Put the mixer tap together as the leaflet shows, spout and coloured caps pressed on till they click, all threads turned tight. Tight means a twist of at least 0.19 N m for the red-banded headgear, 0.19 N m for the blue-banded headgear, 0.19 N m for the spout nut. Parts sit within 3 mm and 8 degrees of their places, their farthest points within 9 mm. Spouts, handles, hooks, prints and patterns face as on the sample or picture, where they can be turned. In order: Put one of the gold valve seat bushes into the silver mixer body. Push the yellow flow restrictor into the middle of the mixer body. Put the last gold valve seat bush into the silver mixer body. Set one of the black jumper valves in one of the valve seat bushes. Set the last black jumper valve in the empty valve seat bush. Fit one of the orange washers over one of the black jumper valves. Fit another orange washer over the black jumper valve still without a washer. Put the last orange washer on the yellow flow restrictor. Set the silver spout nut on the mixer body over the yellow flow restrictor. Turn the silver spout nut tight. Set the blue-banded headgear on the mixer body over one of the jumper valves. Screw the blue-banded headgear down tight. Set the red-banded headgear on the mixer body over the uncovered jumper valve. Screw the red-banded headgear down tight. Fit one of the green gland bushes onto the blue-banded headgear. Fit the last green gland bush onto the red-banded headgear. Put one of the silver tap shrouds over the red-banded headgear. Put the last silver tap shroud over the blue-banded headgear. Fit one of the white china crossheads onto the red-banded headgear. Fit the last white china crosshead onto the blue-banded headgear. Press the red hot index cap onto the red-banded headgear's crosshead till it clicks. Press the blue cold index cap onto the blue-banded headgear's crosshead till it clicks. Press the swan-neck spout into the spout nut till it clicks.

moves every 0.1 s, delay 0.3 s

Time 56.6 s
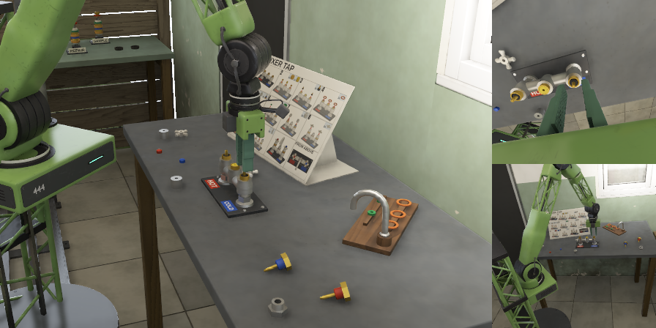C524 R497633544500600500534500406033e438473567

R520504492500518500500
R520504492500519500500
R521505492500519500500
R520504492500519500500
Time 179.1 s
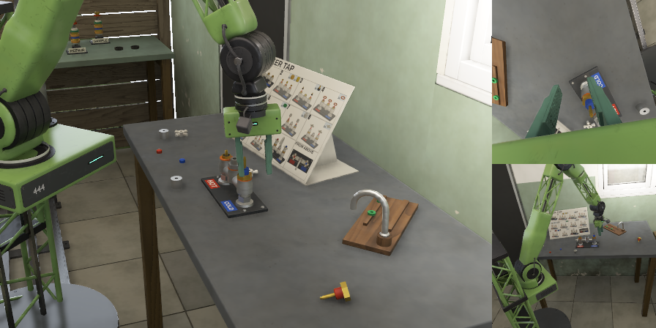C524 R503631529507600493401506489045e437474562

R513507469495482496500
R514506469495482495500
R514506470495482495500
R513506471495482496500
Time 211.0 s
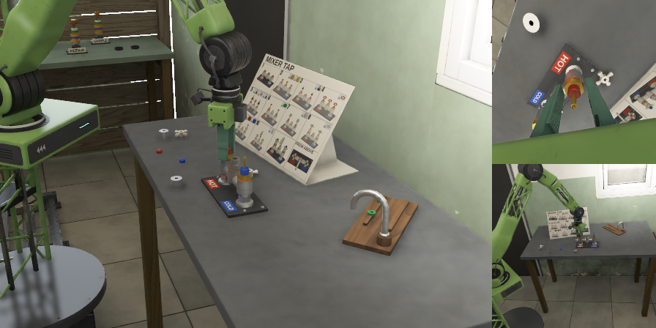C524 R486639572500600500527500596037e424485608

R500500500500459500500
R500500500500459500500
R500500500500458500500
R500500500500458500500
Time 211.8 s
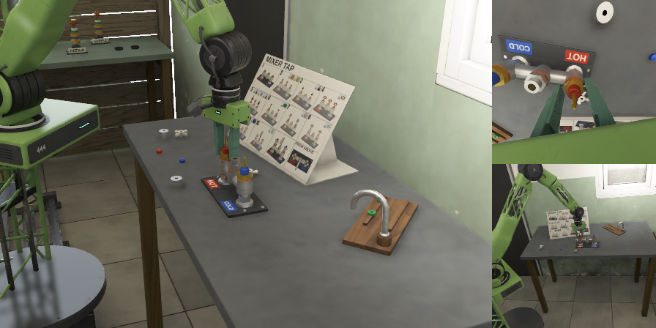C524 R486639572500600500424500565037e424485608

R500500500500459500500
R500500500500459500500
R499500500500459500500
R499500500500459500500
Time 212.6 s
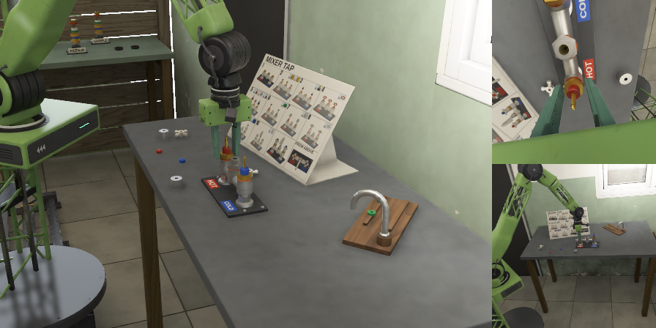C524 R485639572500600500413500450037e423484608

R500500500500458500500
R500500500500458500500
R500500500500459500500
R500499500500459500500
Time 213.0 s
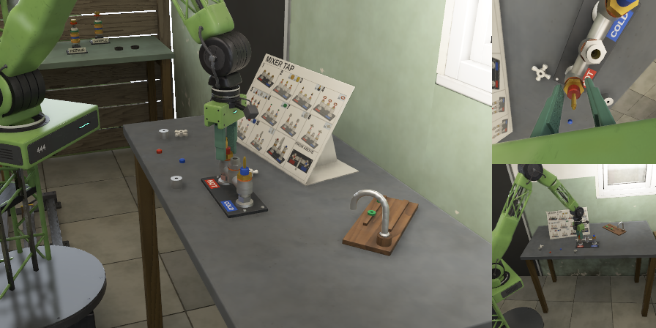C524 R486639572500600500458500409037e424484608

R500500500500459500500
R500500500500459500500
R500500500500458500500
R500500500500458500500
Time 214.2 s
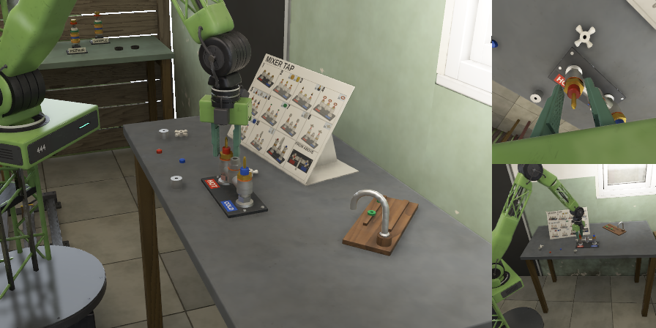C524 R486639572500600500599500485037e424484608

hold
hold
R500500500500500500483
hold
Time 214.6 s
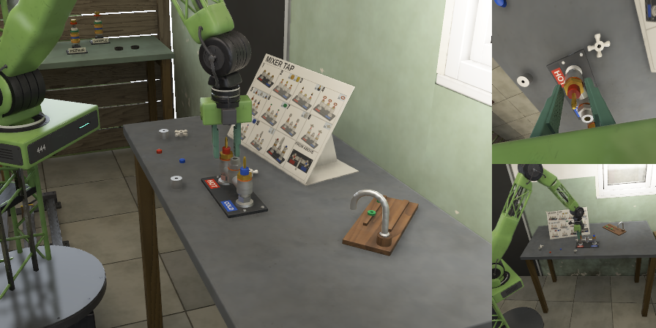C524 R486639572500600500598500522037e424484608

hold
hold
R500500500500502500500
R500500500500511500500
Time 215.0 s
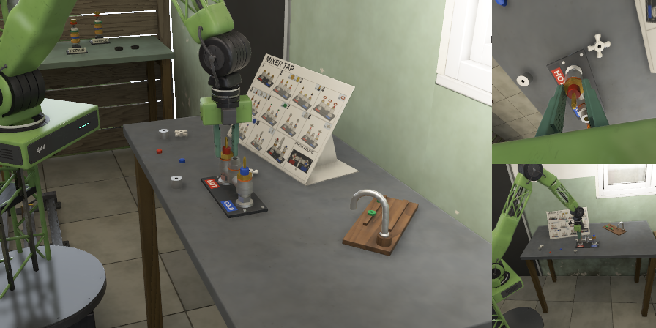C524 R486639572500600500598500522028e424484608

R500500500500523500500
R500500500500533500500
R500500500500539500500
R500500500500541500500
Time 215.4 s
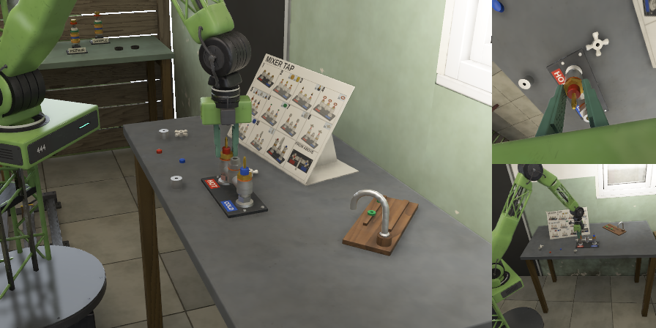C524 R486639572500600500599500511028e424484608

R500500500500541500500
R500500500500541500500
R500500500500541500500
R500500500500542500500
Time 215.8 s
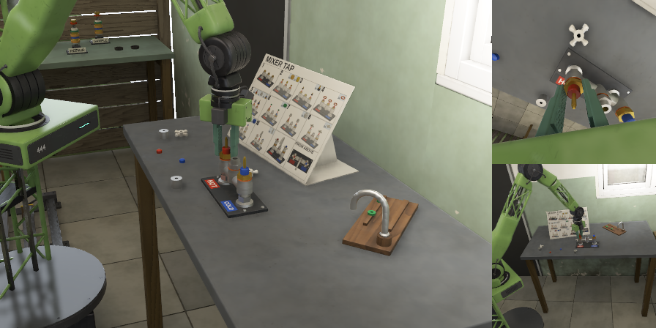C524 R486639572500600500590500456028e424484608

R500500500500542500500
R500500500500541500500
R500500500500541500500
R500500500500542500500
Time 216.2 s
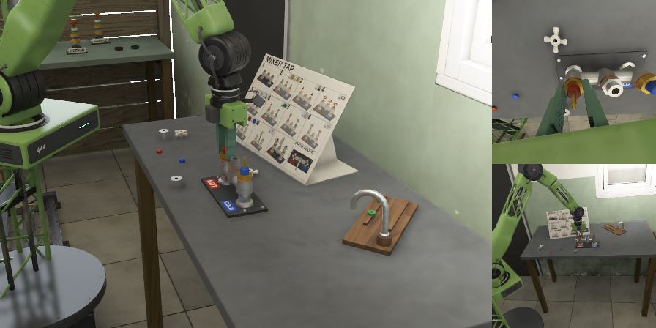C524 R486639572500600500547500412028e424484608

R500500500500542500500
R500500500500541500500
R500500500500541500500
R500500500500542500500
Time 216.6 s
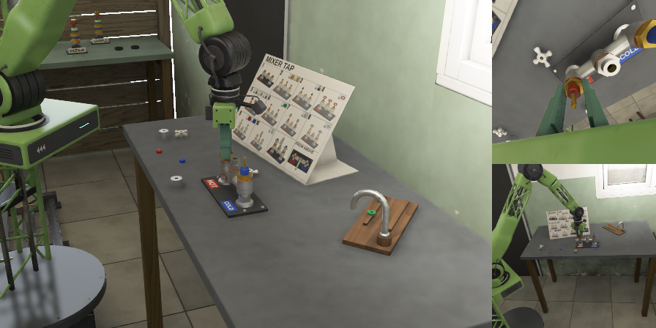C524 R485639572500600500488500401028e424484608

R500500500500542500500
R500500500500541500500
R500500500500541500500
R500500500500542500500
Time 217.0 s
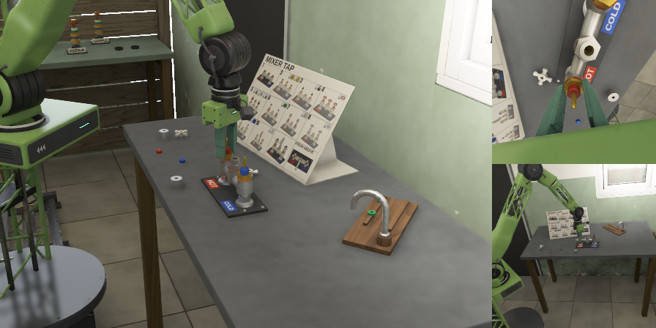C524 R486639572500600500433500426028e424484608

R500500500500542500500
R500500500500541500500
R500500500500541500500
R500500500500541500500
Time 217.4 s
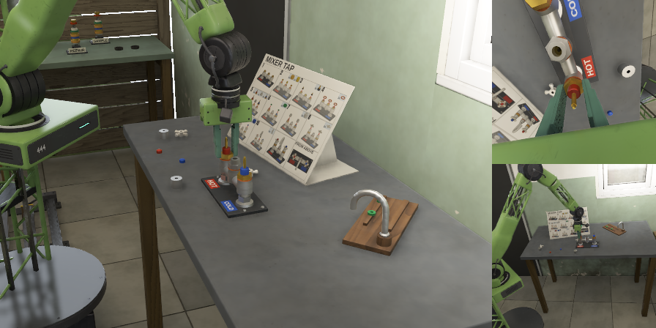C524 R486639572500600500402500478028e424484608

R500500500500542500500
R500500500500542500500
R500500500500541500500
R500500500500541500500
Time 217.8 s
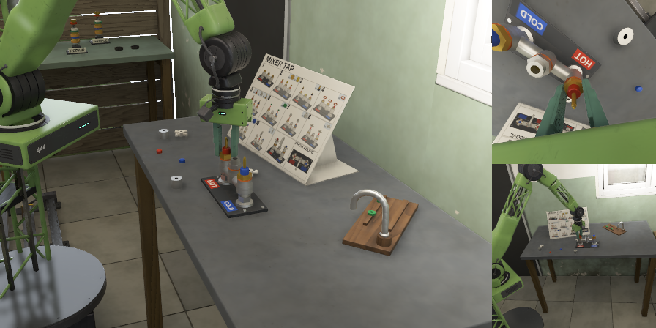C524 R486639572500600500408500538028e424485608

R500500500500542500500
R500500500500542500500
R500500500500541500500
R500500500500541500500
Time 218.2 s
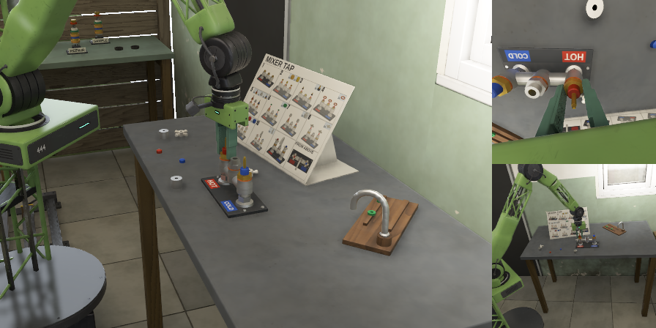C524 R486639572500600500447500585028e424485608

R500500500500538500500
R500500500500533500500
R500500500500522500500
hold
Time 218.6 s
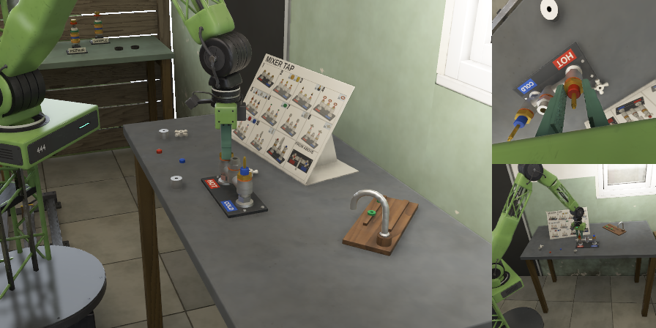C524 R486639572500600500505500600028e424485608

hold
R500500500500500500510
R500500500500500500509
hold
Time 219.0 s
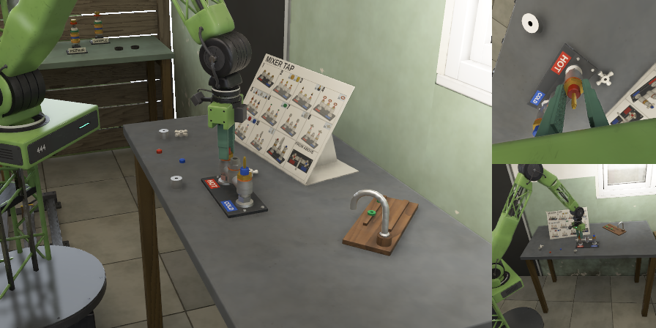C524 R486639572500600500530500595028e424485608

hold
hold
R500500500500491500500
R500500500500479500500
R500500500500469500500
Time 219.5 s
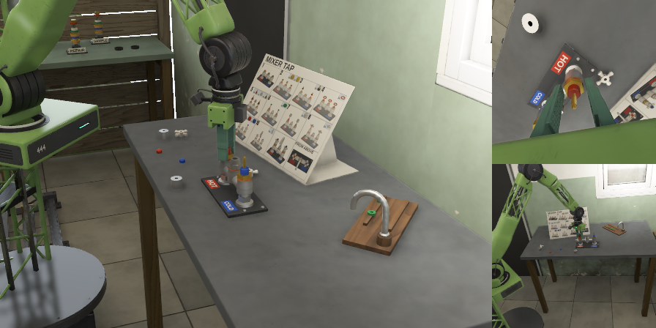C524 R486639572500600500530500595037e424485608

R500500500500463500500
R500500500500459500500
R500500500500458500500
R500500500500459500500
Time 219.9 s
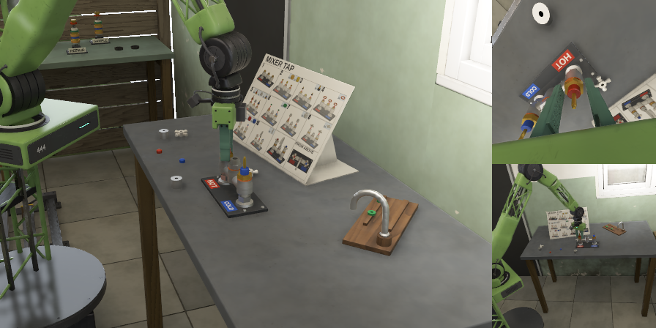C524 R486639572500600500510500599037e424485608

R500500500500459500500
R500500500500459500500
R500500500500458500500
R500500500500458500500
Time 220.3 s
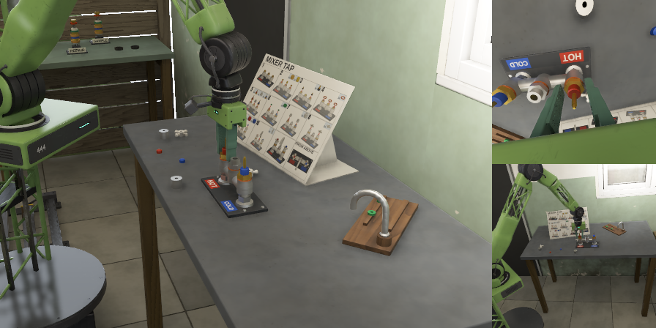C524 R486639572500600500446500584037e424485608

R500500500500459500500
R500500500500459500500
R499500500500459500500
R499500500500458500500
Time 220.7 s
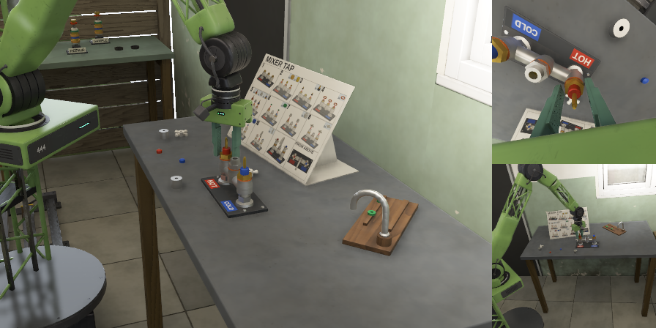C524 R486639572500600500407500537037e424485608

R500500500500458500500
R501500500500459500500
R500500500500459500500
R500500500500459500500
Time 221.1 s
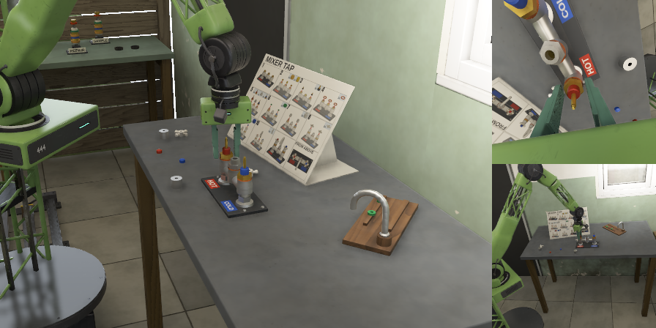C524 R485639572500600500403500477037e424484608

R500500500500458500500
R500500500500458500500
R500500500500459500500
R500500500500459500500
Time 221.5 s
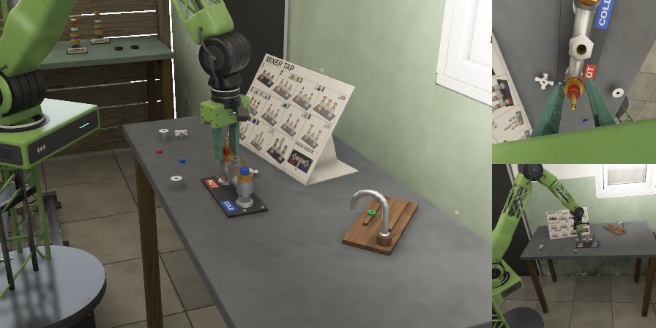C524 R486639572500600500434500425037e424484608

R500500500500458500500
R500500500500458500500
R500500500500459500500
R500500500499459500500
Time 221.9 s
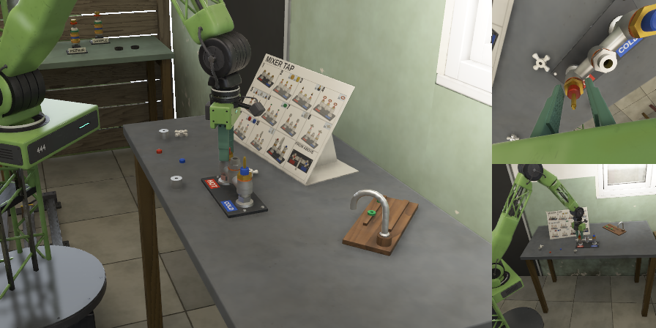C524 R486639572500600500489500401037e424485608

R500500500499459500500
R500500501500459500500
R500500500500458500500
R500500500500458500500
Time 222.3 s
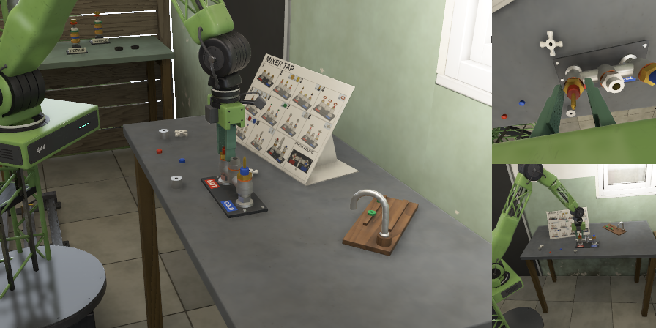C524 R486639572500600500548500413037e424485608

R500500500500459500500
R500500500500459500500
R500500500500461500500
R500500500500466500500
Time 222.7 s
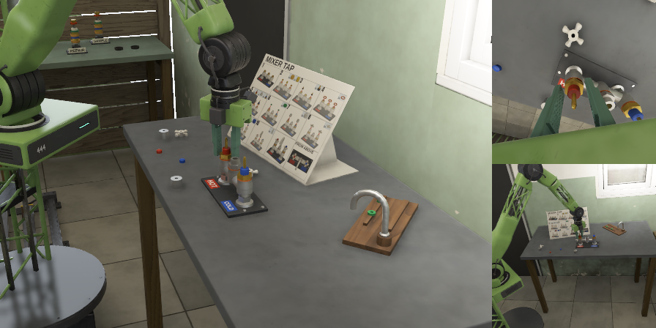C524 R486639572500600500590500457037e424484608

R500500500500476500500
R500500500500488500500
hold
hold
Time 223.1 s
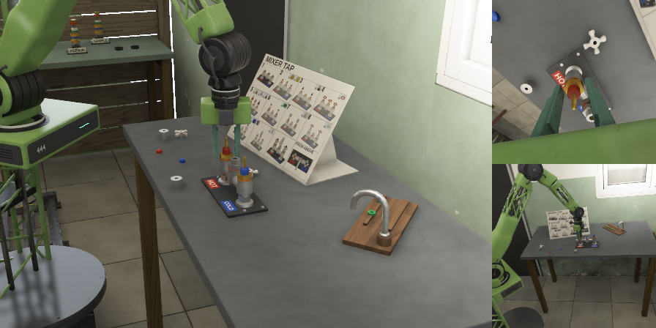C524 R486639572500600500599500512037e424485607

R500500500500501500483
hold
hold
hold
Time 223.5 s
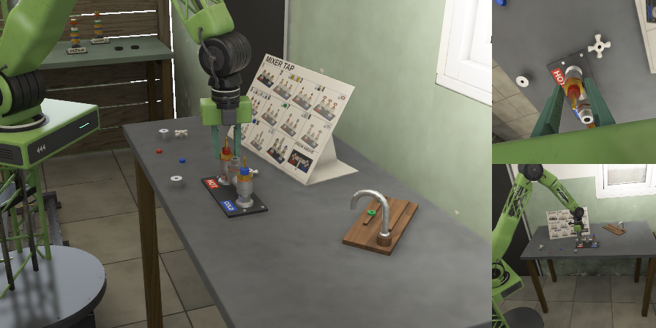C524 R486639572500600500597500522037e424485607

hold
hold
R500500500500506500500
R500500500500518500500
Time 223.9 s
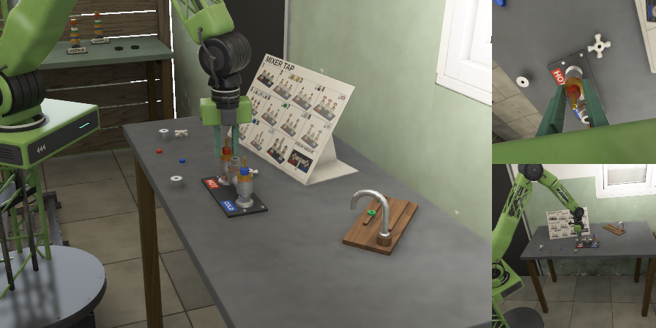C524 R486639572500600500598500522028e424485607

R500500500500530500500
R500500500500537500500
R500500500500540500500
R500500500500542500500
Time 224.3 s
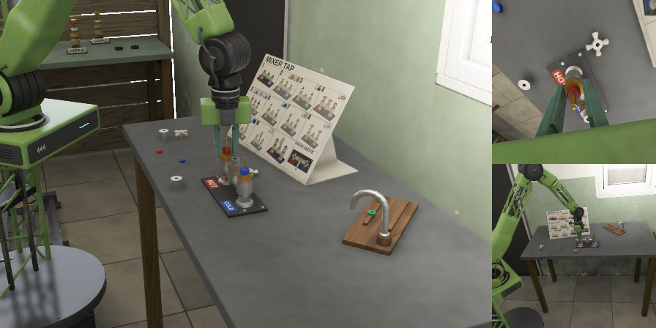C524 R486639572500600500600500510028e424485607

R500500500500542500500
R500500500500542500500
R500500500500542500500
R500500500500542500500
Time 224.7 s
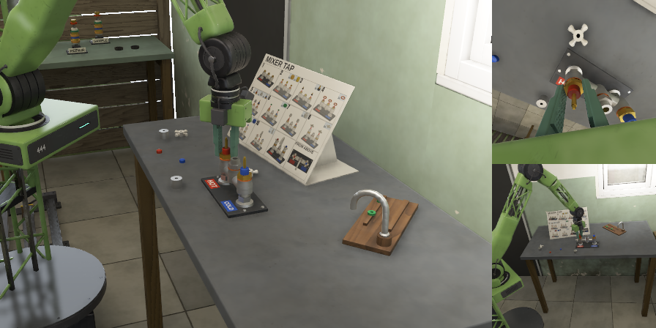C524 R486639572500600500589500454028e424485607

R500500500500541500500
R500500500500541500500
R500500500500542500500
R500500500500542500500
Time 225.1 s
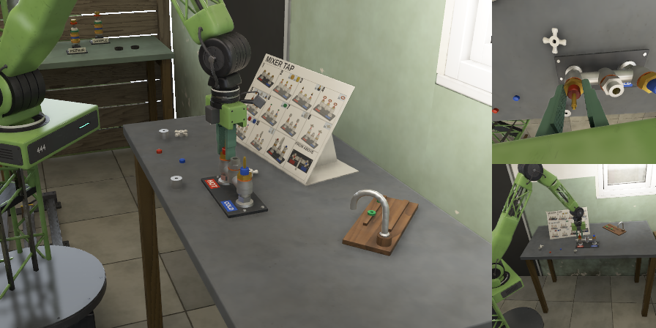C524 R486639572500600500545500411028e424485608

R500500500500542500500
R500500500500542500500
R500500500500542500500
R500500500500542500500
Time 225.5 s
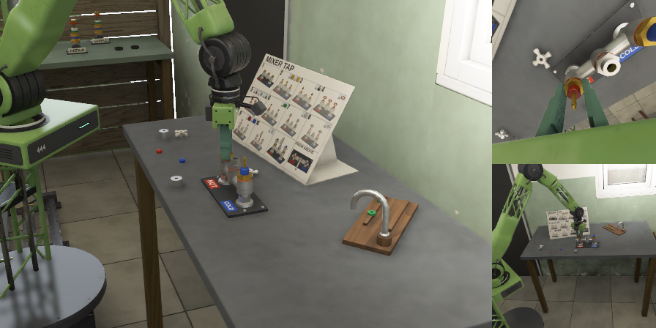C524 R486639572500600500485500401028e424485608

R500500500500542500500
R500500500500541500500
R500500500500541500500
R500500500500542500500
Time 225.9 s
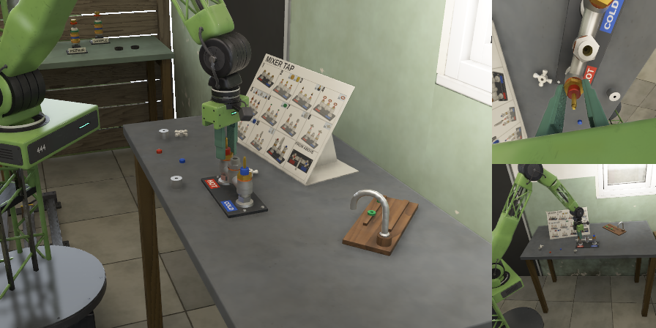C524 R486639572500600500430500428028e424485608

R500500500500543500500
R500500500500544500500
R500501500500544500500
R500501500500544500500
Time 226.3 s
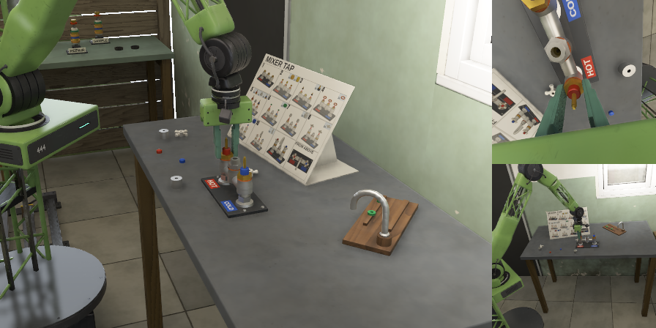C524 R486639572500600500402500480030e424485608

R500501500500544500500
R500500500500543500500
R500500500500542500500
R500500500500542500500
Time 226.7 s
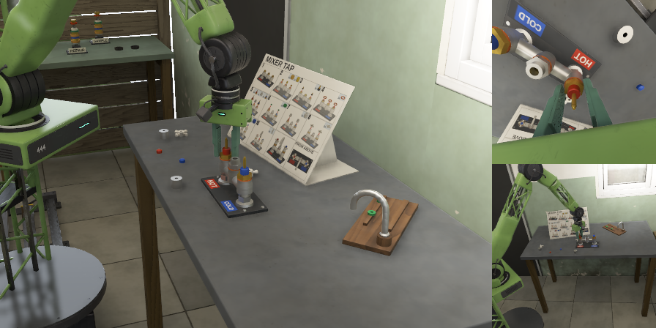C524 R486639572500600500409500541032e424485607

R500500500500542500500
R500500500500539500500
R500500500500533500500
R500500500500521500500
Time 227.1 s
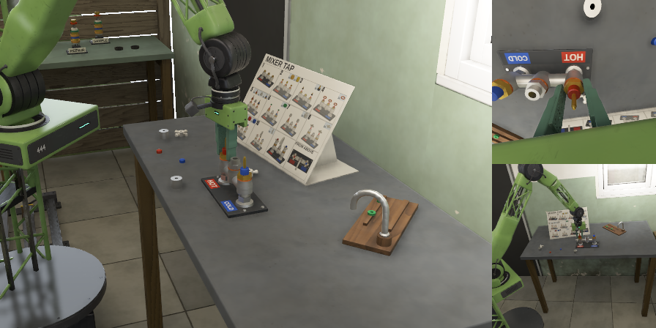C524 R486639572500600500450500587032e424485607

hold
hold
hold
hold
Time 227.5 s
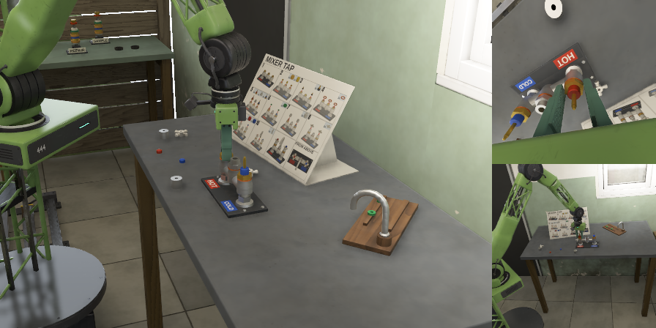C524 R486639572500600500493500600032e424485607

R500500500500508500500
R500500500500517500500
R500500500500520500500
R500500500500518500500
R500500500500511500500
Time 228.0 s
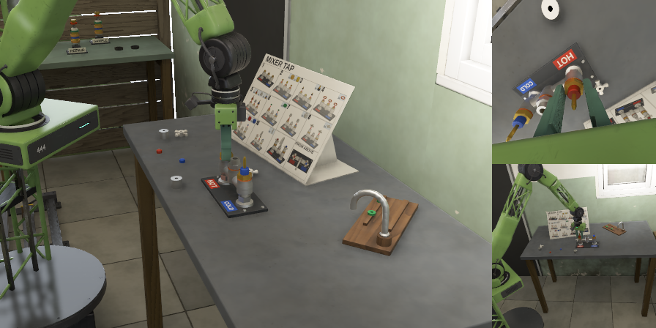C524 R486639572500600500499500600031e424485607

R500500500500504500500
hold
hold
R500500500500500500510
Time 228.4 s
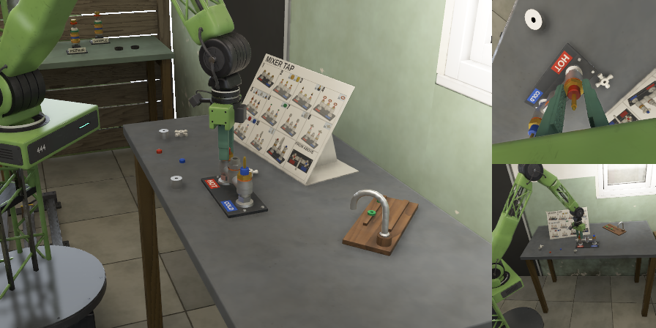C524 R486639572500600500524500597028e424485607

R500500500500500500509
hold
hold
R500500500500498500500
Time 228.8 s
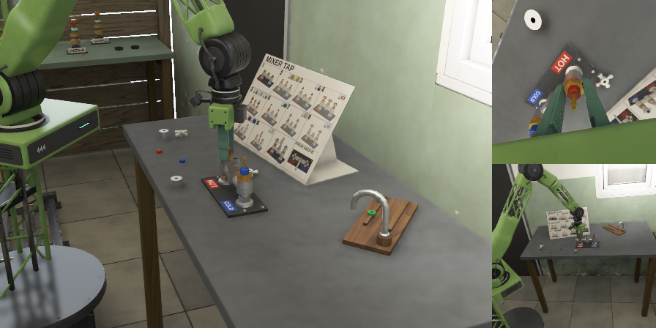C524 R486639572500600500524500597035e424485607

R500500500500488500500
R500500500500477500500
R500500500500467500500
R500500500500461500500
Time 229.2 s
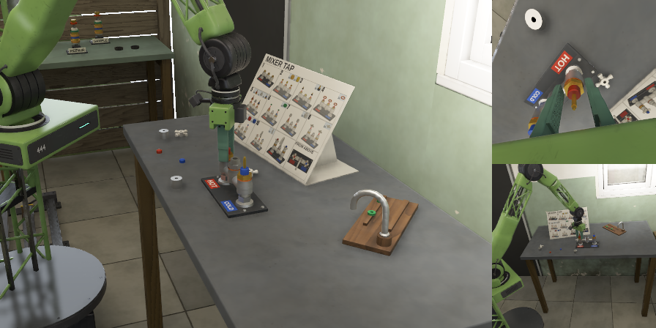C524 R486639572500600500521500598037e424485607

R500500500500459500500
R500500500500459500500
R500500500500458500500
R500499500500458500500
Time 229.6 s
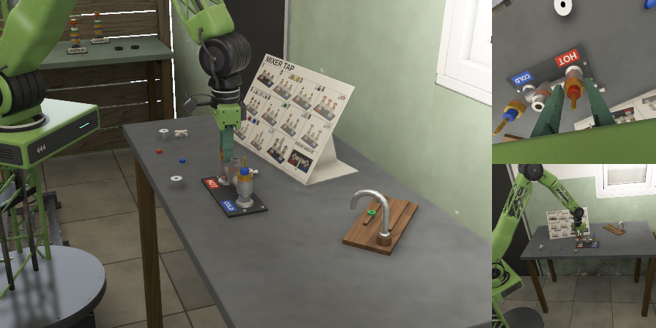C524 R486639572500600500471500596037e424485607

R500499500500458500500
R500500500500458500500
R500501500500458500500
R500500500500458500500
